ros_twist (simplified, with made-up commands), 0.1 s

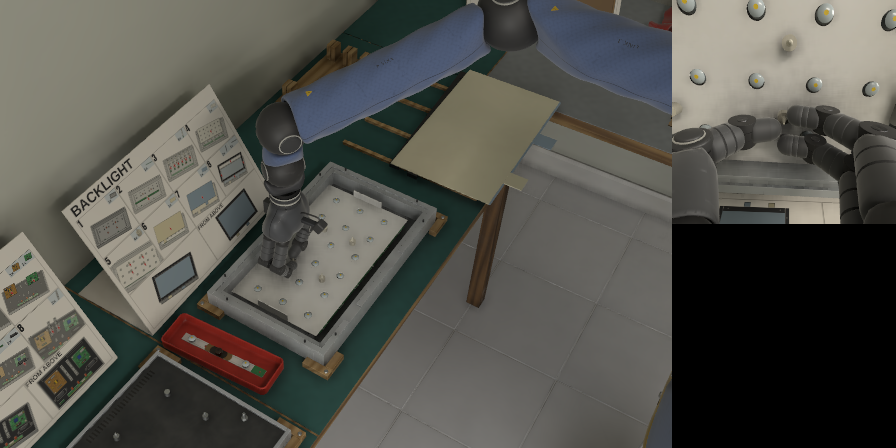R 894 -63 29, 0 0 -100, -1 100 0, 0, tips 0 -14 160, 15 12 162, -15 4 157. Base. Camera 235 790 1304, 37 -57 -74, -84 -54 0

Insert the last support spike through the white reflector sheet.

twist: {linear: {x: 0.000, y: 0.000, z: 0.000}, angular: {x: 0.00, y: 0.00, z: 0.00}}
gripper: {position: 0.000}
thumb: {thumb_x: 0.000, thumb_y: 0.000, thumb_z: 0.000}
index: {index_x: 0.000, index_y: 0.000, index_z: 0.000}
middle: {middle_x: 0.000, middle_y: 0.000, middle_z: 0.000}
cmd_vel: {linear: {x: 0.000, y: 0.000}, angular: {z: 0.00}}
